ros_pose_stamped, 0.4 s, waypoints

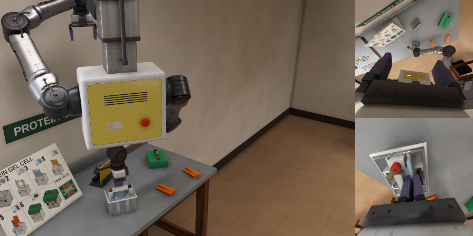R 191 3 111, -2 0 -100, 100 4 -2, 5. L 460 81 781, 1 0 -100, 0 -100 0, 94. Base. Camera -1279 226 1069, 87 -31 -38, -33 -94 1
right_pose: {position: {x: 0.1914, y: 0.0029, z: 0.1114}, orientation: {x: -0.694, y: -0.720, z: 0.009, w: 0.007}}
right_gripper: {position: 0.0052}
left_pose: {position: {x: 0.4596, y: 0.0809, z: 0.7809}, orientation: {x: 1.000, y: -0.001, z: 0.003, w: 0.001}}
left_gripper: {position: 0.0940}
base: {forward: 0.0000, left: 0.0000, turn_left: 0.000}

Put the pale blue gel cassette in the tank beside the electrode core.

right_pose: {position: {x: 0.1916, y: 0.0027, z: 0.1099}, orientation: {x: -0.694, y: -0.720, z: 0.007, w: 0.008}}
right_gripper: {position: 0.0122}
left_pose: {position: {x: 0.4597, y: 0.0808, z: 0.7810}, orientation: {x: 1.000, y: -0.001, z: 0.004, w: 0.001}}
